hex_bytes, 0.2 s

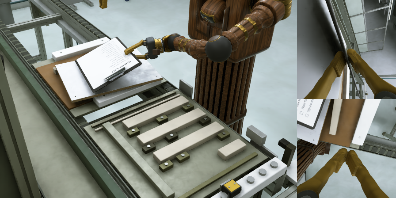R -213 613 1577, 0 100 0, -56 0 83, 0. L -88 724 1307, -97 18 -17, -18 -98 -3, 3. Camera 1784, 0 59 80, 100 0 0

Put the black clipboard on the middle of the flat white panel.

800800800800800800FFF7BA72A83F9427F9812FFF
